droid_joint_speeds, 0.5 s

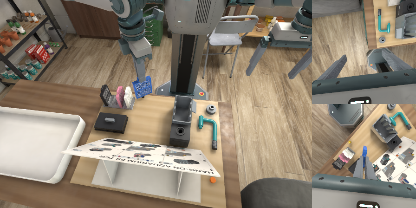R joints 115 36 -99 103 -69 91 -60, 576 -173 277, 0 0 -100, 81 59 0, 7. L joints 107 52 -84 116 -72 103 -114, 510 274 282, 0 0 -100, 0 -100 0, 128. Torso joints 715. Base. Camera 968 -35 696, -55 -13 -82, -16 99 -5

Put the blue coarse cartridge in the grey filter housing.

[-0.02, -0.53, -0.06, -0.45, 0.08, -0.08, 0.73, 1.00, 0.00, 0.00, 0.00, 0.00, 0.00, 0.00, 0.00, 0.00, 0.002, 0.000, 0.000, 0.000]
